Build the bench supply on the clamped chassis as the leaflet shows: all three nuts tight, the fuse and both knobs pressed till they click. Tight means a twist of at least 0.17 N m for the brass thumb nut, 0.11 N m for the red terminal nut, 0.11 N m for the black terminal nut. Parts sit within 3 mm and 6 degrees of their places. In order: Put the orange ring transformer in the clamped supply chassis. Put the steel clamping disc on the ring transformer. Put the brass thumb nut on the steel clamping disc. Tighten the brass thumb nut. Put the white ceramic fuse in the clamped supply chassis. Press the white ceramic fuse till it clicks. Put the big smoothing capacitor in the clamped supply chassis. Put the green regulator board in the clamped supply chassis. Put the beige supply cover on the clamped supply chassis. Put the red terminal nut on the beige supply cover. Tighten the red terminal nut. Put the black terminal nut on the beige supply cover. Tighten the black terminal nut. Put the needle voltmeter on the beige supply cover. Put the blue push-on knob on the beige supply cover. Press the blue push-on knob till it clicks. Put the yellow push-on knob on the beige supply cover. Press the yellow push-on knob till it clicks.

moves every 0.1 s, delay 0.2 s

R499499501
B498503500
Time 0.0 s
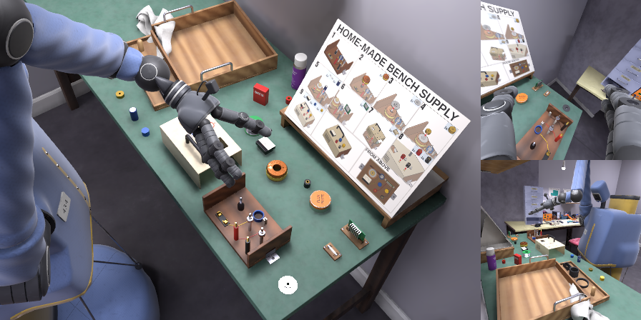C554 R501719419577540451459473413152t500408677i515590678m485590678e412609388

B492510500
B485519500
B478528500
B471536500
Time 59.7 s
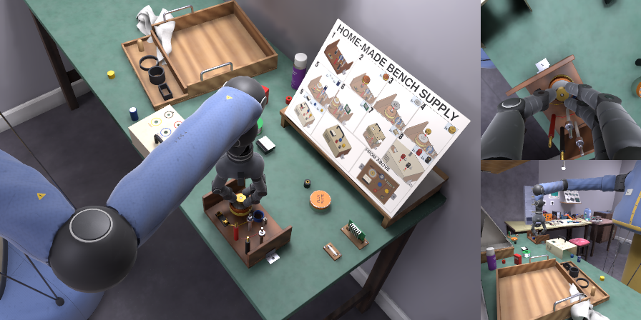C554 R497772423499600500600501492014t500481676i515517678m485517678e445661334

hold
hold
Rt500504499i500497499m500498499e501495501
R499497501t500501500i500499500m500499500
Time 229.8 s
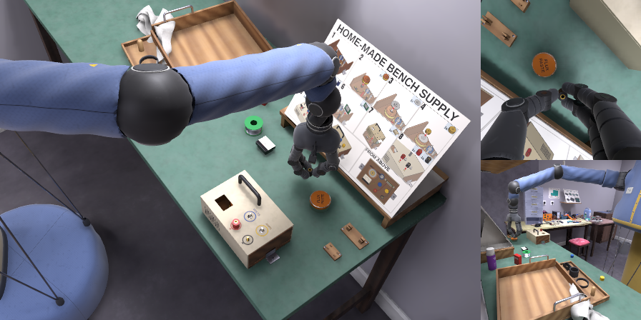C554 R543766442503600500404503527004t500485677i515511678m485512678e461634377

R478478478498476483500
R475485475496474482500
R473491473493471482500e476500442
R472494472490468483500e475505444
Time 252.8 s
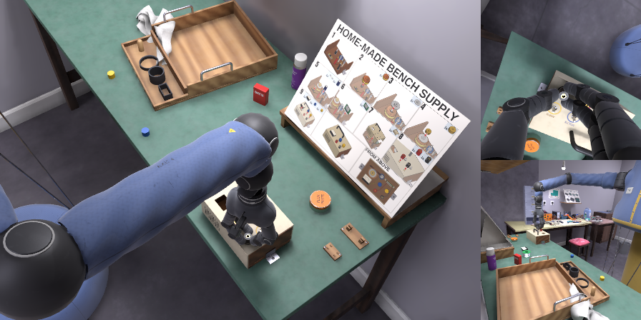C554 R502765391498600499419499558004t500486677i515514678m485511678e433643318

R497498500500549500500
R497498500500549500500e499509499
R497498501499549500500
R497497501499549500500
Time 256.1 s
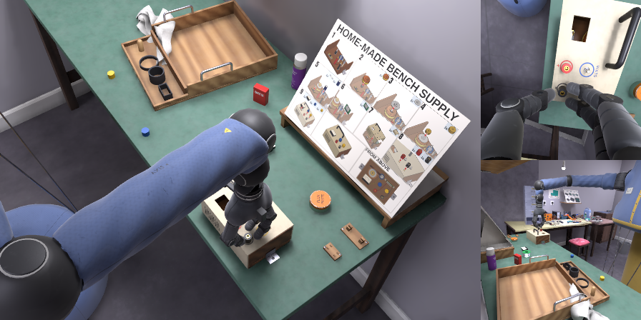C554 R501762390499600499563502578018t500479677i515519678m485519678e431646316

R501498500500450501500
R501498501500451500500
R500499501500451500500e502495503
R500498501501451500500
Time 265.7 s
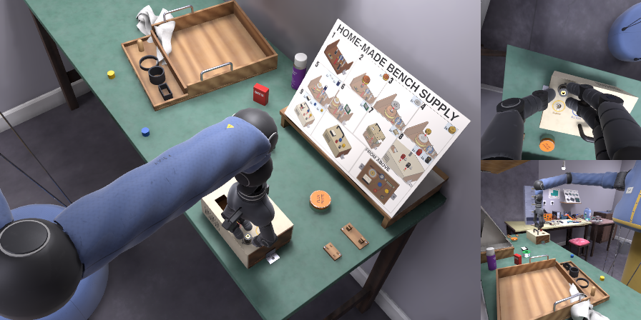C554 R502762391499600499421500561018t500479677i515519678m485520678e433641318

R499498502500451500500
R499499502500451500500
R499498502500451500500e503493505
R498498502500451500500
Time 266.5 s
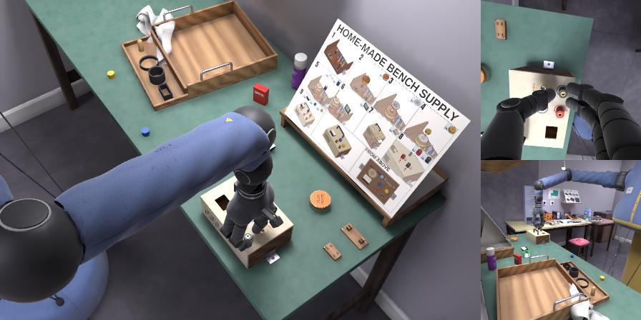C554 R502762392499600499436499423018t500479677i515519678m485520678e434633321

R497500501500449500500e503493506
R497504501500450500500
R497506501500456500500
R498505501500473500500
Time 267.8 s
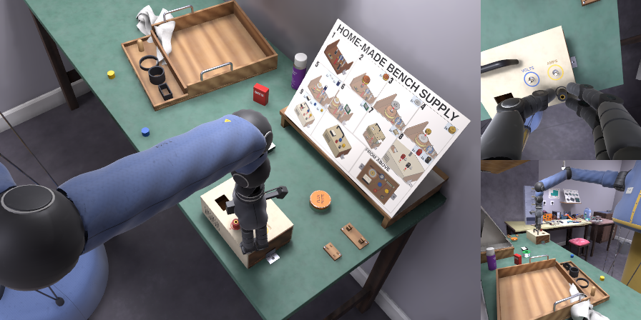C554 R501765392499600499528499404013t500482677i515518678m485518678e435631323

R498498500500501500500t500501500i500496500m500495500
R499498501500503500500i500496500m500495500
R499499501500509500500t500505498i500498499m500498499
R499499501500517500500t500511496i500495498m500495498
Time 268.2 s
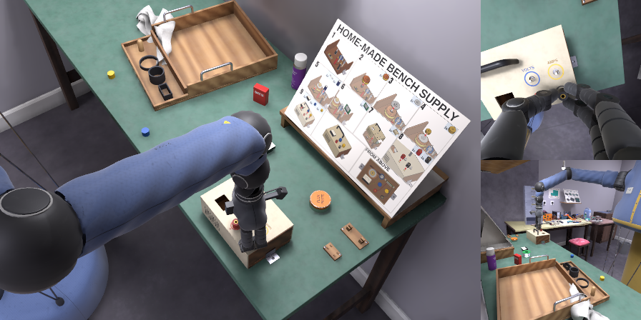C554 R501765392498600500526500404007t500484678i515514678m485513679e435631322

R500499501499530500500t500512495i500495497m500494497
R500498501499542500500e501509499
R501498500499548500500t500511495i500494498m500493497
R500498500500549500500t500512495i500492497m500492496
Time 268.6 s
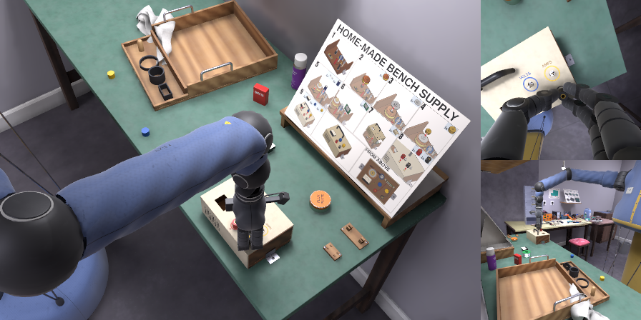C554 R501765392498600500502500400004t500486677i515513678m485513678e435633322

R500498500500549500500t500513494i500491497m500491496e499510497
R500498499499550500500
R500498499499549500500i500492497
R500498499499549500500e500511498
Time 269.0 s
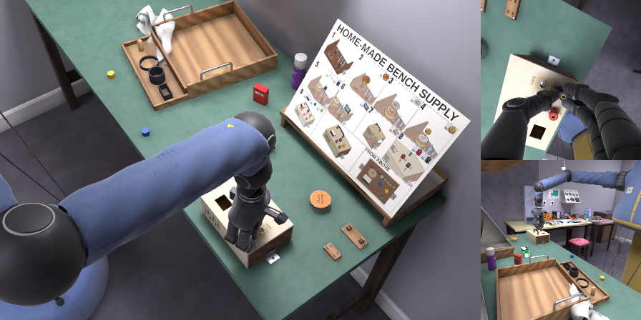C554 R502765392498600500429499429003t500487676i515513677m485512677e434638320

R499498499499549500500
R499498499499549500500e500508499
R499497499499550500500
R498497499499550500500
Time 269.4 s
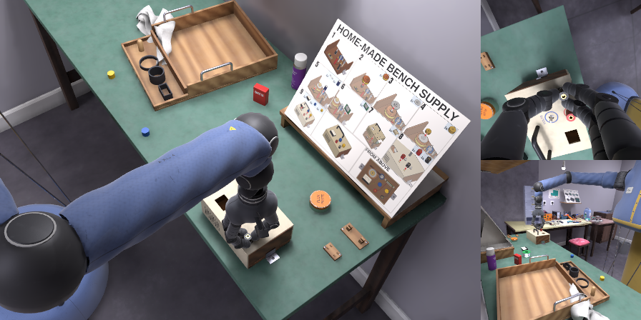C554 R502766391498600500400498493003t500487676i515512677m485512677e434641319

R498498500499549499500e499509498
R498498500499549499500
R498497500500549500500
R498497500500550500500e499506498
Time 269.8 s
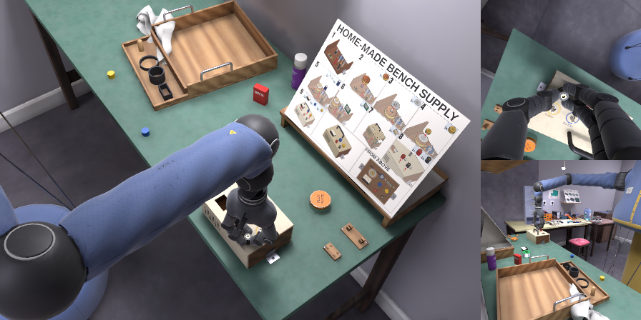C554 R502766391498600499421499561003t500487676i515513677m485512677e433645318

R498497500499549500500
R498497501499549500500
R498498501500549500500
R498497501500549499500
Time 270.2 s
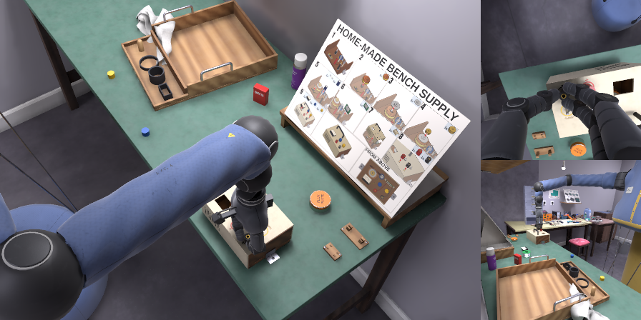C554 R502766390498600500473500596003t500487676i515513678m485512677e432646317

R498497502499549500500
R498497502499549500500e501504500
R499497502500549500500
R499497502500550499500
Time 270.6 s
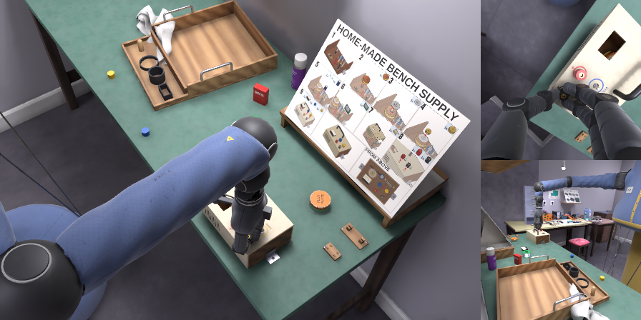C554 R501766390498600500543501590003t500487676i515513678m485512677e431651316

R499497502499550500500e500505501
R499497503499550500500
R500497503499550500500
R500497502500550499500e500506499
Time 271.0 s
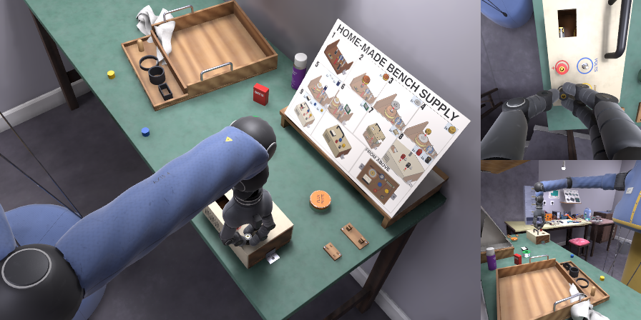C554 R500766391498600500595502531003t500487676i515512677m485512677e431653316

R500497501500543499500
R500497500500525500500
R500498500500509500500
hold
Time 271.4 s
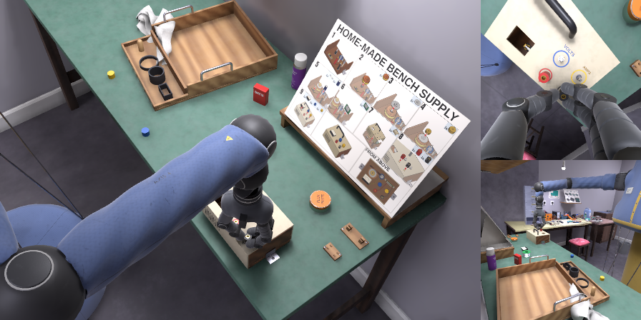C554 R500766392498600500595502468002t500487676i515508676m485514678e431655315

R500497499
Rm500490496
R500497500t500506497i500502500m500495498e501496501
R500496500t500497499i500508501m500502499e503491501
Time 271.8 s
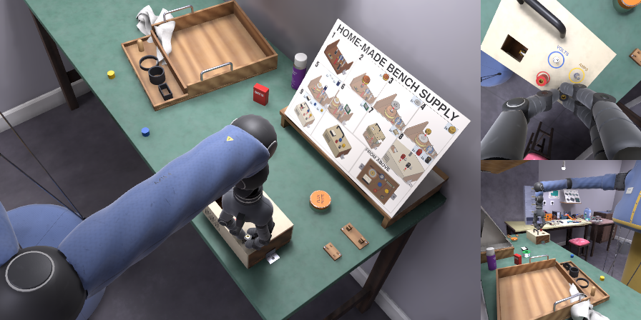C554 R500766392498600500593502465001t500487676i515507676m485514678e431655315

R501494500499498500500t500492500i500512502m500505500e503490501
R500491499500496500500t500492500i500512502m500505500e501489501
R499489500500489500500t500494501i500509502e501484501
R499490500500480499500t500498501i500503501e501481502
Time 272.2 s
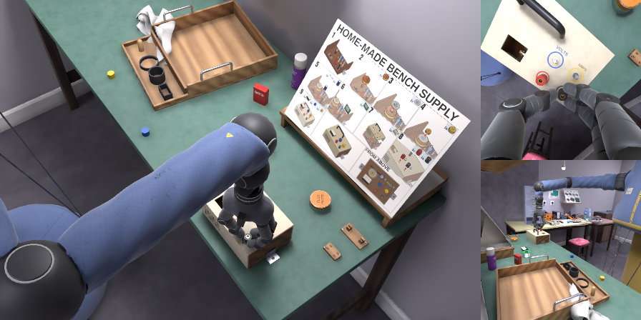C554 R501765392498600500594502466012t500482676i515515677m485517678e432652316

R498495500500467500500e502487503
R499497499500456500500t500501500i500499500m500499500e501492502
R500498499500452500500
R499499499500451500500
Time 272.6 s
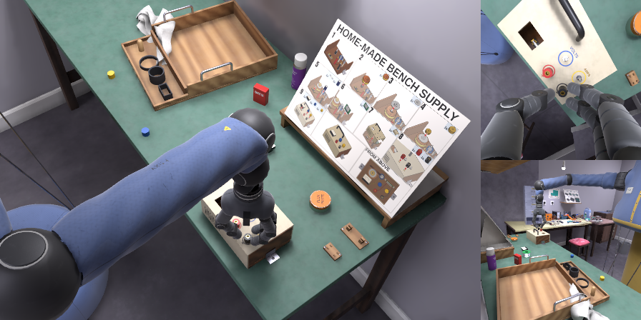C554 R501762391498600500600502502020t500478677i515521678m485520678e432645316

R500497499501451500500e501494502
R499499499501451500500
R500502500500451500500
R500506500500452500500e504499505
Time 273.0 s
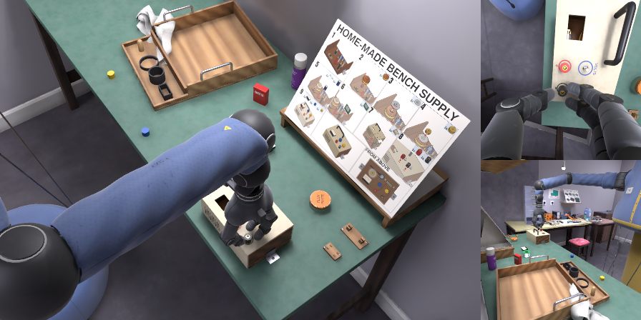C554 R501762390498600500568501574019t500479677i515520678m485519678e432641317

R500506501500467500500e504498505
R499504501500486500500
hold
hold
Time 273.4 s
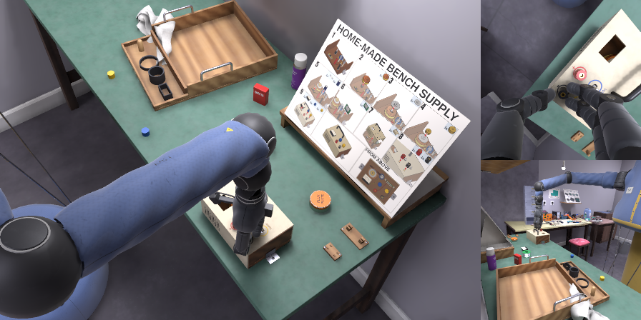C554 R501765390498600500527501596019t500479677i515520678m485519678e433640318

hold
Rt500505500i500495500m500495500
R499499500
R499499500500501499500t500505500i500494500m500495500
Rt500505500i500494500m500495500
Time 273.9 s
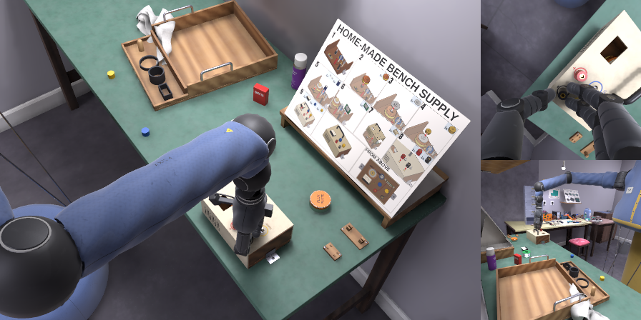C554 R501765390498600500526501597014t500481677i515518678m485517678e433640318

R498498501500501500500t500505500i500499500m500495500
R498498501500503500500t500500499i500500499m500495500
R499498501500509500500t500499499m500494499
R498498501500516500500t500507497i500493498m500496498
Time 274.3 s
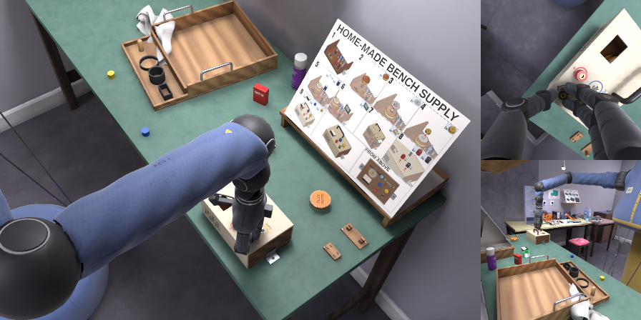C554 R501765390498600500528501596007t500485677i515515679m485513679e433641318

R497498501499530500500t500516494i500487496m500491496
R496499500499542500500t500524490i500482493m500486493e499506498
R496498501500547500500t500524489i500481492m500483492e498507497
R497498502500548500500t500522489e499508498
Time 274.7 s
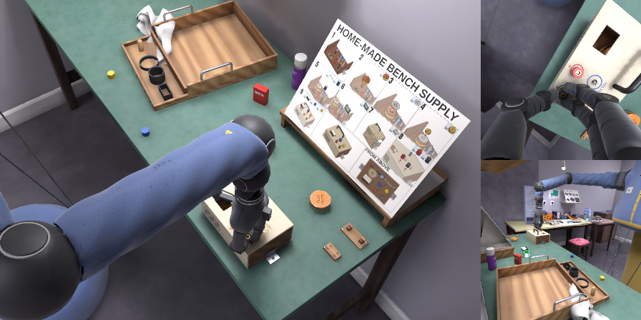C554 R501765390498600500550501586004t500486676i515513678m485510678e432642317

R498498502499549500500
R498498502499549500500
R498498502500549500500e499507498
R498498501500549499500
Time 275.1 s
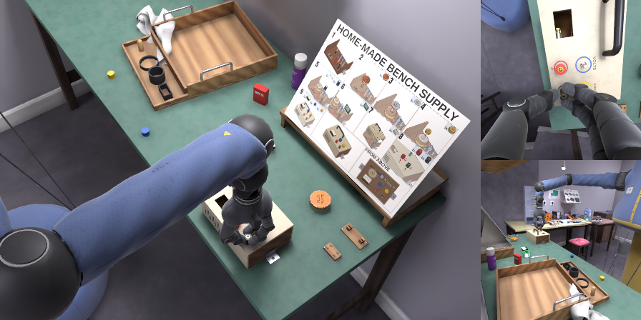C554 R500765391498600500594502534000t500488676i515510677m485511678e432645317

R498498501499543500500
R498498500500526500500
hold
hold
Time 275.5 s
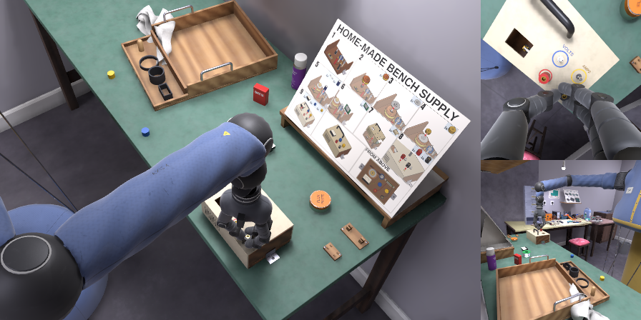C554 R500765392498600499593501463000t500489676i515504675m485514679e432648316

R499498500500500500500i500492495
R499498501t500516492i500495497m500483493
R499496502t500504497i500505500m500493496
R499494501t500493501i500514503m500503499
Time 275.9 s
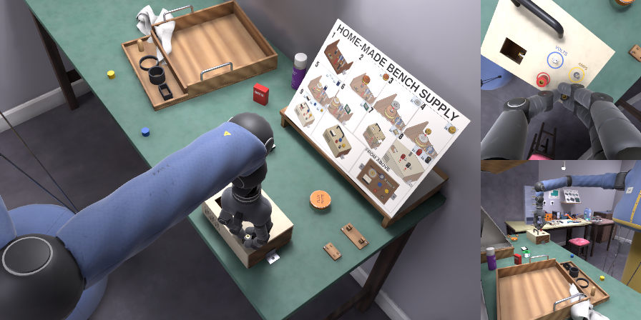C554 R500765392499600499592501460000t500489676i515503675m485514679e432648316

R499491501t500490501i500516503m500505499e499493499
R499488500t500489501i500517503m500504499e500490501
R498491500t500494501i500513502e500493500
Rt500498500i500504500m500501500
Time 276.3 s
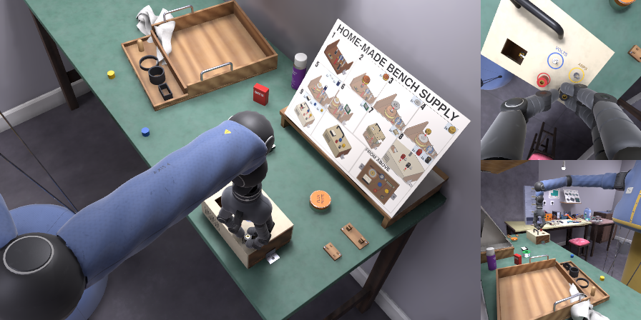C554 R500764392499600500592501460014t500482676i515515677m485519678e432646317

Rt500501500i500499500
Rt500501500m500499500
Ri500498500m500499500
hold
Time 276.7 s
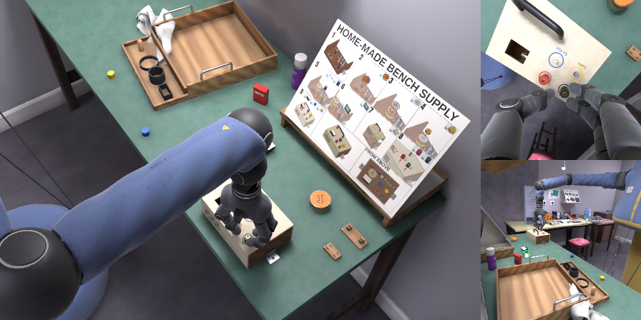C554 R500763392499600500592501460021t500478677i515522678m485521678e432645317

R499496501t500495500i500504500m500504500
R499489501500500499500t500487500i500512500m500513500
R499481502500499497500e497489498
R498478506499497494500e496479498
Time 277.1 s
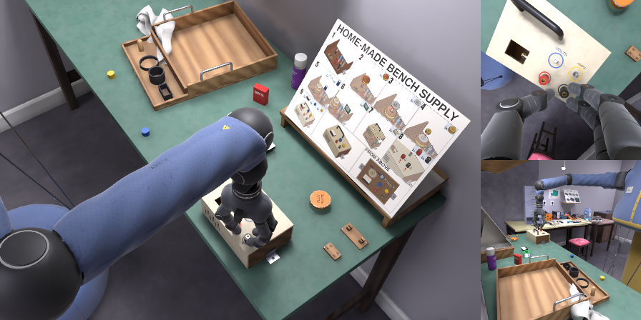C554 R500761392499600500592501460029t500473677i515525678m485524678e432644316

R498478510499496492500e496483498
R500480516499494490500e497491498
R501482523500493487500e496496496
R502485531499491483500e499498499
